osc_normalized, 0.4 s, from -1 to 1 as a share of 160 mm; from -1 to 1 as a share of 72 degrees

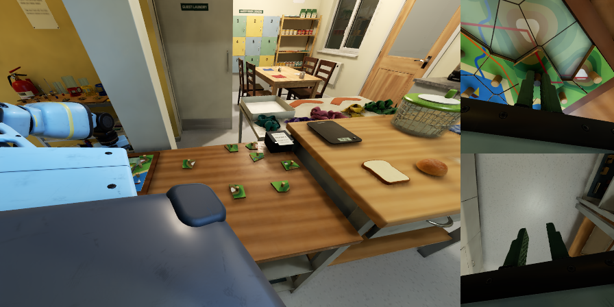R 385 -366 241, 0 0 -100, 0 100 0, 30. L 59 774 51, 0 0 -100, 99 12 0, 12. Base. Head 56 38. Camera 167 71 513, 45 65 -61, 83 -56 0

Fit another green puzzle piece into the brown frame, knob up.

[0.000, 0.000, 0.000, 0.000, 0.000, 0.000, 0.46, 0.001, 0.000, -0.054, 0.000, 0.000, 0.000, 1.00, 0.000, 0.000, 0.000, 0.000, 0.000]
